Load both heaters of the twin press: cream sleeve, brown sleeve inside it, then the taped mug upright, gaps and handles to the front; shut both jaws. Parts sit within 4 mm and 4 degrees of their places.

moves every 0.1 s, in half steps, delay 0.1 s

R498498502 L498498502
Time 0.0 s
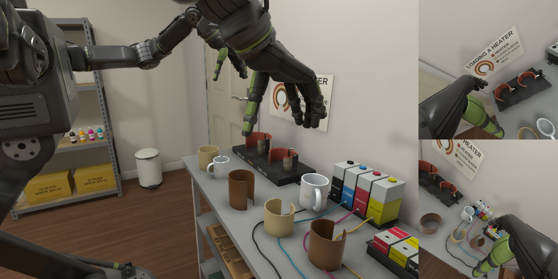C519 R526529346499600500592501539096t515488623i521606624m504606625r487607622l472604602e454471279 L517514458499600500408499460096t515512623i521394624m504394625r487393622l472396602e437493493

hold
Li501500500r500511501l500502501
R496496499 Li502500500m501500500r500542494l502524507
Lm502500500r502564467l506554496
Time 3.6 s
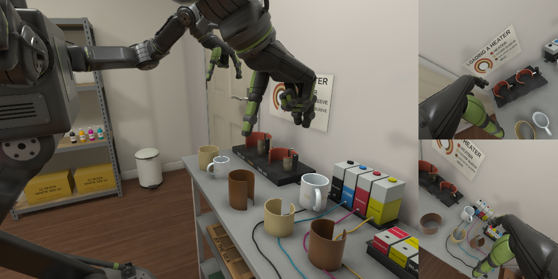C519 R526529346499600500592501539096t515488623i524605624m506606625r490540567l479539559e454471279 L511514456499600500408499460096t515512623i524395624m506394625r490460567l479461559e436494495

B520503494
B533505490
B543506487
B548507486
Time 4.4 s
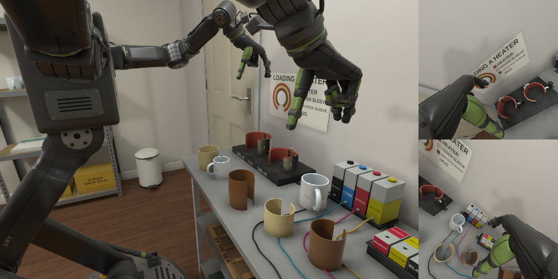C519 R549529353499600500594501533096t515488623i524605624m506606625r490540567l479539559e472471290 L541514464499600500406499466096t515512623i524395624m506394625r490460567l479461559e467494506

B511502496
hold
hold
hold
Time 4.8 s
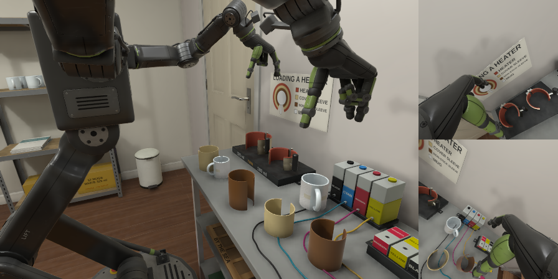C519 R553529353499600500595501532096t515488623i524605624m506606625r490540567l479539559e475472291 L546514464499600500406499467096t515512623i524395624m506394625r490460567l479461559e474493509

hold
hold
hold
hold
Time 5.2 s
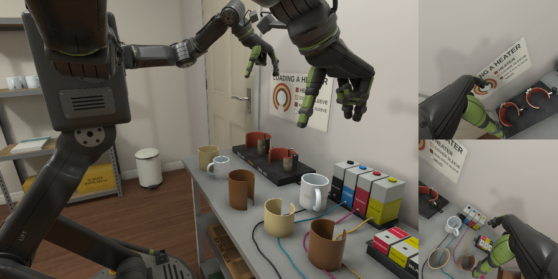C519 R552529353499600500595501532096t515488623i524605624m506606625r490540567l479539559e476471292 L546514464499600500406499467096t515512623i524395624m506394625r490460567l479461559e474494508

hold
hold
L490506499500498500500
L484516499500494500500t500495501i500505501m500505500
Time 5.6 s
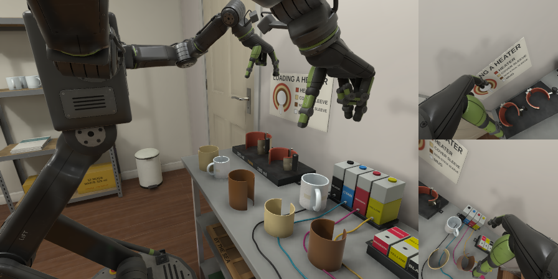C519 R552529353499600500595501532096t515488623i524605624m506606625r490540567l479539559e476471292 L546514464499600500406499467096t515512623i524395624m506394625r490460567l479461559e474494509

L470530496500490500500
L454542491500486500500t500496501
L441558488500482500500
L433568486498478500500e487528513
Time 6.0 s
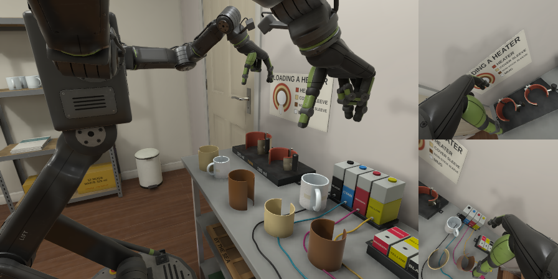C519 R553529353499600500595501532096t515488623i524605624m506606625r490540567l479539559e476471292 L542519463499600500408499462094t515508624i524399625m506398625r490460567l479461559e473498510

L431572484498476500500e487504517
L431572486500476500500e491488514
L429572484500476500500e498482506
L429572484498476500500e504478496
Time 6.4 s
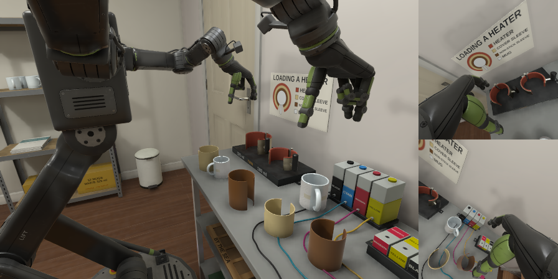C519 R552529353499600500595501532096t515488623i524605624m506606625r490540567l479539559e476471292 L526536460500600500416500445093t515507624i524400625m506399625r490460567l479461559e470500513

L429572484498476502500e511478489
L429574484500476502500e517484479
L429572484500476500500e522488471
L431570484498478500500e524484467
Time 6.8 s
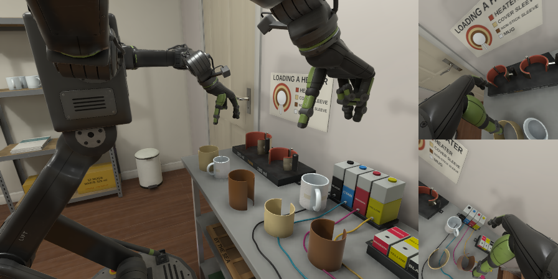C519 R552529353499600500595501532096t515488623i524605624m506606625r490540567l479539559e476471292 L510553456500600500428500431093t515507624i524400625m506399625r490460567l479461559e472496512

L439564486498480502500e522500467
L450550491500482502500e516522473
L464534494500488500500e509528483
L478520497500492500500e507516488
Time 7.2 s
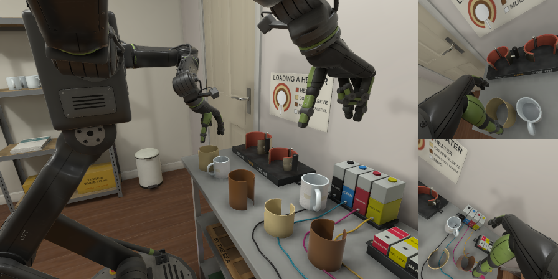C519 R553529353499600500595501532096t515488623i524605624m506606625r490540567l479539559e476470292 L497567453500600500439500420093t515507624i524400625m506399625r490460567l479461559e476497505

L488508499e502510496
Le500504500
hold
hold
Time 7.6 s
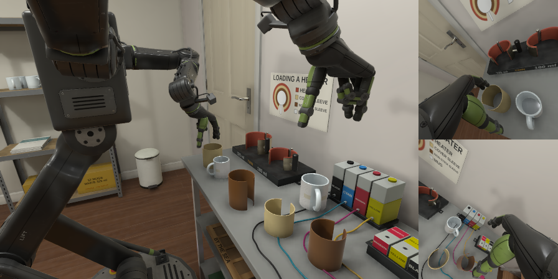C519 R553529353499600500595501532096t515488623i524605624m506606625r490540567l479539559e476471292 L495570453500600500442500418093t515507624i524400625m506399625r490460567l479461559e477500504

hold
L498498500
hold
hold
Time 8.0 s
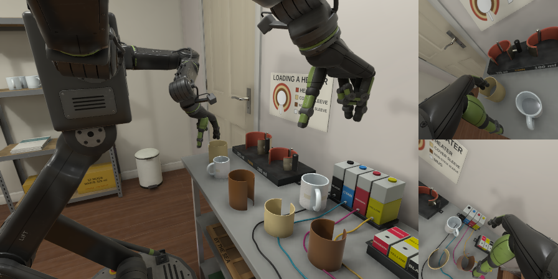C519 R553529353499600500595501532096t515488623i524605624m506606625r490540567l479539559e476471292 L495570453500600500442500418093t515507624i524400625m506399625r490460567l479461559e477500504

L502498508
L507498516
L514496529
L522494541500498500500
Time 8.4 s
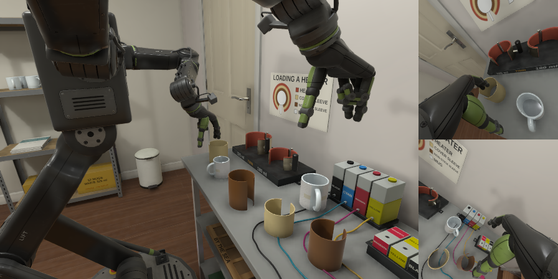C519 R553529353499600500595501532096t515488623i524605624m506606625r490540567l479539559e476471292 L496570454500600500442500418093t515507624i524400625m506399625r490460567l479461559e476499505

L523494545
L523494543500498500500
L516496533
L509496521e491490512
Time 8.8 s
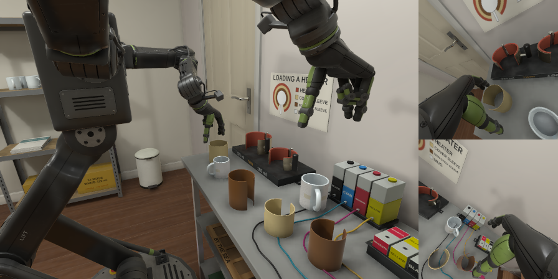C519 R552529353499600500595501532096t515488623i524605624m506606625r490540567l479539559e476471292 L501569463500600500443500418093t515507624i524400625m506399625r490460567l479461559e471497512

L503498510e498490504
L500498504
hold
hold
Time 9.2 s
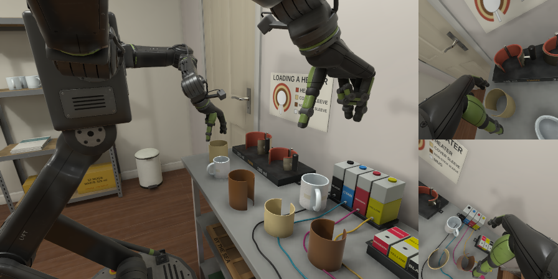C519 R553529353499600500595501532096t515488623i524605624m506606625r490540567l479539559e476471292 L502569466500600500444500417093t515507624i524400625m506399625r490460567l479461559e470495514

L502508506
L505520510
L505532512
L503538512t500496500i500504500m500505500
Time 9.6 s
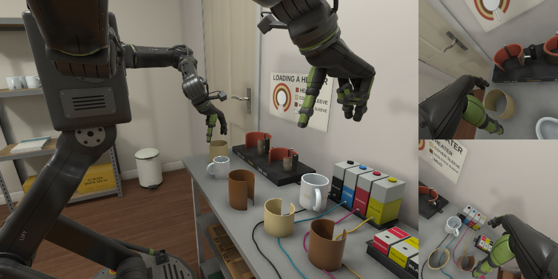C519 R552529353499600500595501532096t515488623i524605624m506606625r490540567l479539559e476471292 L503570467500600500444500417093t515507624i524400625m506399625r490460567l479461559e470496514

L502534508t500495501i500502500m500502500r500500499
L500524502t500497500i500503500m500504500
L498512500t500497500
Lt500501500i501500500m501500500
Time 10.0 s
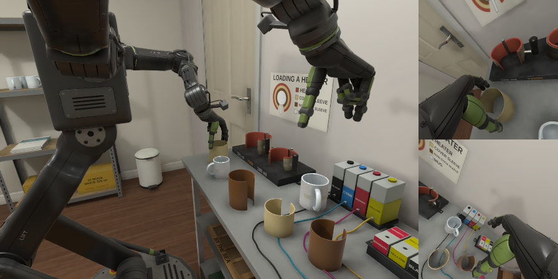C519 R553529353499600500595501532096t515488623i524605624m506606625r490540567l479539559e476471292 L504578469500600500444500417086t515503625i524403625m506402625r490460566l479461559e469501514

Lt500496500i500502500m500502500r500500499
Li500505500m500505500r501500500
Lt500497500m500505500r500500501
Lt500497500i500504500m500505500
Li500505500m500505500
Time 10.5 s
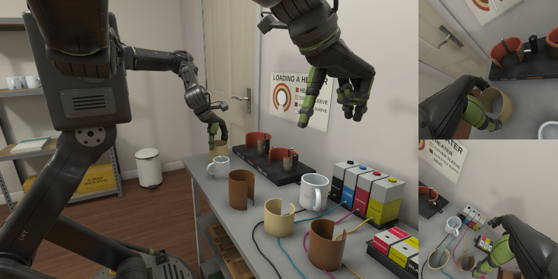C519 R553529353499600500595501532096t515488623i524605624m506606625r490540567l479539559e476471292 L504579468500600500444500417077t515499625i524407625m506407625r490460566l479461559e469501514

Lm500505500
Lt500499500i500501500m500501500r500500499
Lt500494500i500501500m500501500r500500498l500499499
Lt500492501m500501500r500500497l500500497
Lt500492500i500503500m500503499r500500497
Li500504500m500504499r500500497l501500497
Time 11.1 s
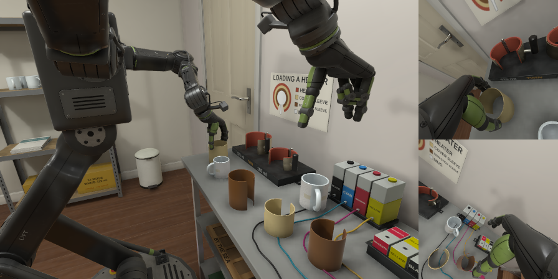C519 R553529353499600500595501532096t515488623i524605624m506606625r490540567l479539559e476471292 L504579468500600500444500417074t515498625i524409625m506409625r490460565l479461558e469501514

Lm500505500r500500497
Lr500500497l501499498
Lm500504500r500500497l500500498
hold
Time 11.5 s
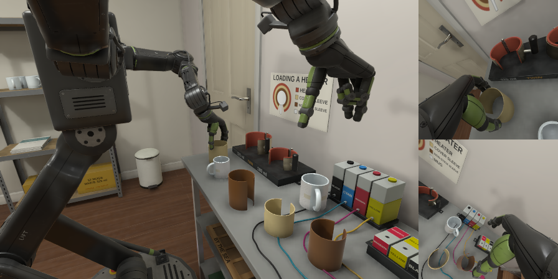C519 R553529353499600500595501532096t515488623i524605624m506606625r490540567l479539559e476471292 L504579468500600500444500417073t515498624i524410625m506410625r490460561l479461555e469501514

L498488502r500499498l500499498
L498474502
L500452502e500466504
L506432502500498498500r500499499l500499499e500454504
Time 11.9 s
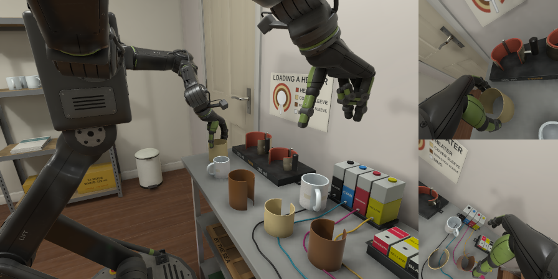C519 R553529353499600500595501532096t515488623i524605624m506606625r490540567l479539559e476471292 L504576469500600500444500417073t515498624i524410625m506410625r490459559l479460553e469500515

Re500500500 L514416505500494498500e496452506
L526412508500490500500e496454506
L543420511500484500500e502456496
L563430514500478500500e511466485
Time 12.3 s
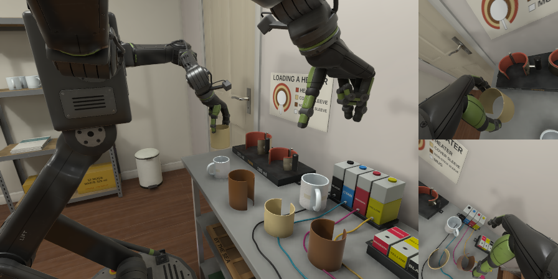C519 R552529353499600500595501532096t515488623i524605624m506606625r490540567l479539559e476471292 L506562469501600500446500416073t515498624i524410625m506410625r490458558l478459552e468490516

L581452519500472500500e520480473
L591476519498468498500e528492460
L595492522500466498500
L591498521500468498500
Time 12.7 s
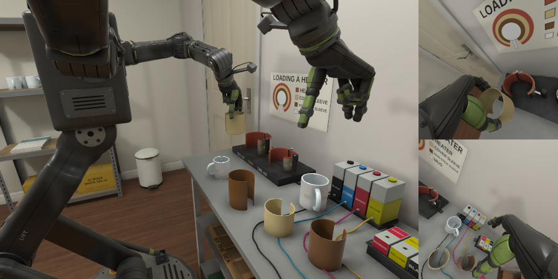C519 R553529353499600500595501532096t515488623i524605624m506606625r490540567l479539559e476471292 L525549473501600499465499406073t515498624i524410625m506410625r490458558l478459552e473485510

L579508519500472498500
L563512516500476498500
L541514510500484498500
L520514505500492498500
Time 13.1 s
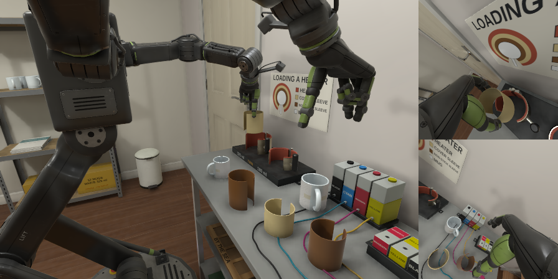C519 R553529353499600500595501532096t515488623i524605624m506606625r490540567l479539559e476471292 L543551476501600499487499401073t515498624i524410625m506410625r490458558l478459552e480489498

L506510502
hold
L498498502502500498500
hold
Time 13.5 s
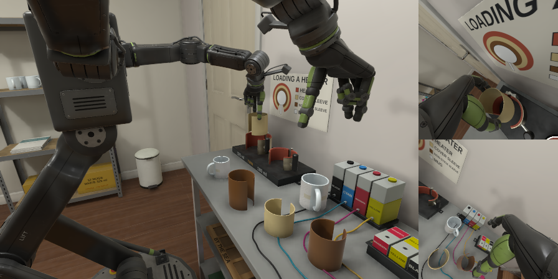C519 R553529353499600500595501532096t515488623i524605624m506606625r490540567l479539559e475471292 L546553477501600499490499400073t515498624i524410625m506410625r490458558l478459552e481491495

hold
L496500504498498500500
L496502508496498502500
L495502512498498502500
